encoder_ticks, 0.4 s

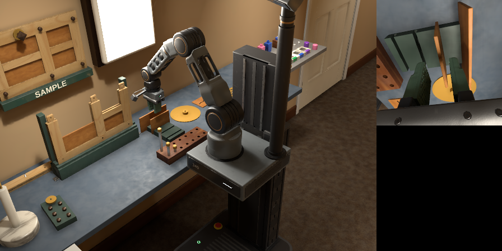R joints 91 29 107 0 44 -91, 56 -444 960, 0 -1 -100, 1 -100 1, 30. Torso joints 542. Base. Camera 1062 884 1964, -56 -61 -56, -71 70 -5
3079,2375,3266,2052,2548,1009,30,542,0,0,2048

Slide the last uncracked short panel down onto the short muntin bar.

3089,2388,3260,2053,2545,999,30,542,0,0,2048
